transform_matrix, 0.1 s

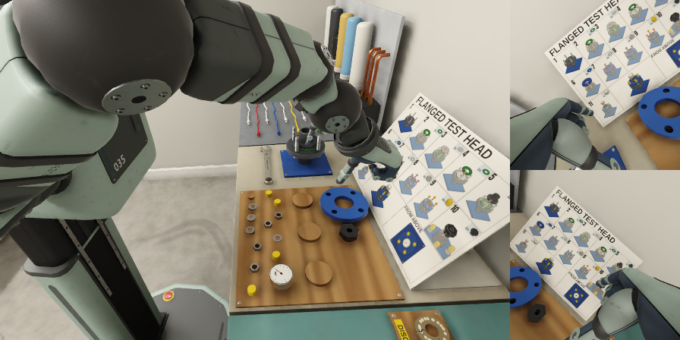R 568 23 242, -4 21 -98, 99 17 -1, 60, tips 13 -11 103, 13 88 104, 5 37 62, -9 34 56. L 526 319 147, 5 -22 -98, -97 -22 0, 61, tips 13 11 103, 13 -89 104, 5 -37 63, -8 -34 55. Base. Camera 425 -406 573, -12 80 -59, 99 11 -6
right matrix: -0.166 0.985 -0.043 0.568 0.962 0.172 0.214 0.023 0.218 -0.006 -0.976 0.242; gripper: 0.060; thumb: 0.013 -0.011 0.103; index: 0.013 0.088 0.104; middle: 0.005 0.037 0.062; ring: -0.009 0.034 0.056
left matrix: 0.217 -0.975 0.051 0.526 -0.951 -0.223 -0.215 0.319 0.221 -0.002 -0.975 0.147; gripper: 0.061; thumb: 0.013 0.011 0.103; index: 0.013 -0.089 0.104; middle: 0.005 -0.037 0.063; ring: -0.008 -0.034 0.055
base: 0.000 0.000 0.000

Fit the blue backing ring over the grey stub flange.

right matrix: -0.205 0.977 -0.059 0.575 0.940 0.213 0.266 0.050 0.272 -0.001 -0.962 0.198; thumb: 0.013 -0.010 0.103; index: 0.013 0.089 0.104; ring: -0.008 0.034 0.056
left matrix: 0.243 -0.967 0.073 0.536 -0.928 -0.253 -0.273 0.294 0.282 -0.001 -0.959 0.132; thumb: 0.013 0.010 0.103; middle: 0.005 -0.036 0.063
